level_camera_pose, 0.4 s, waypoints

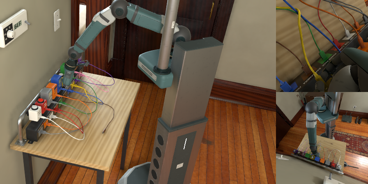R -300 1090 1668, -21 77 60, -19 57 -80, 0, tips 20 37 106, 19 56 108, 7 45 63. Base. Camera 1216, 6 55 83, 99 -11 0
R425772667479577560481557420000t500500500i500500500m500500500 B500500500

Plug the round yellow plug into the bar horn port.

Rt502523484i505477481
